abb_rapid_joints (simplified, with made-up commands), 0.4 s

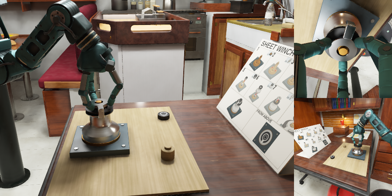R joints 14 10 121 12 -93 166, 454 -71 139, 0 0 -100, -100 -9 0, 47, tips 0 -32 152, 28 16 152, -27 16 152. Torso joints 698. Base. Camera 630 -761 417, -5 93 -36, 100 6 -1
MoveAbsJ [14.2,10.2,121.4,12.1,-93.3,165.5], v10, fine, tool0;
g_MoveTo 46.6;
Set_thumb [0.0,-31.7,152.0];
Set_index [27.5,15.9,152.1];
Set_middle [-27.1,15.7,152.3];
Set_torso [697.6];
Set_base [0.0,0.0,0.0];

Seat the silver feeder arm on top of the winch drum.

MoveAbsJ [14.2,9.8,120.9,12.0,-92.3,165.3], v10, fine, tool0;
g_MoveTo 31.6;
Set_thumb [0.0,-19.7,148.0];
Set_index [13.5,7.9,146.1];
Set_middle [-12.1,5.6,146.2];
Set_base [0.0,0.2,0.0];
